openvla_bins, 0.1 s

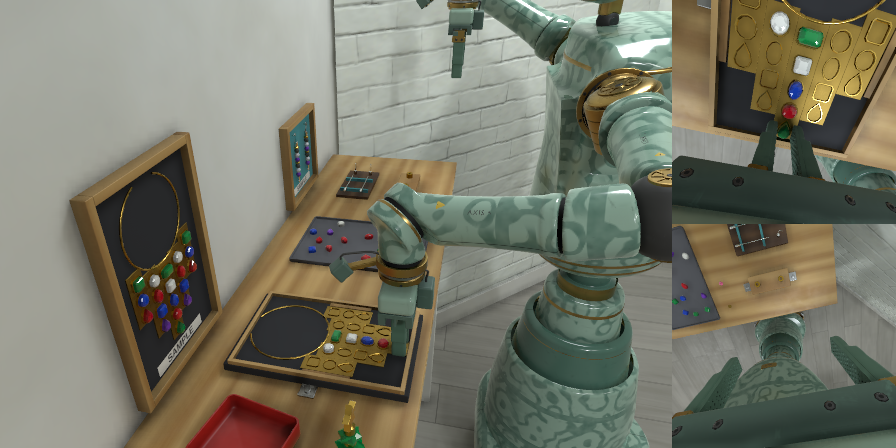R 269 -349 1125, 4 87 49, 25 -48 84, 110. L 96 175 760, 5 87 48, 25 -48 84, 18. Base. Camera 558, -4 -87 -49

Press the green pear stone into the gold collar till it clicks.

128 128 128 128 128 128 255 128 125 126 128 128 128 63 128 128 128
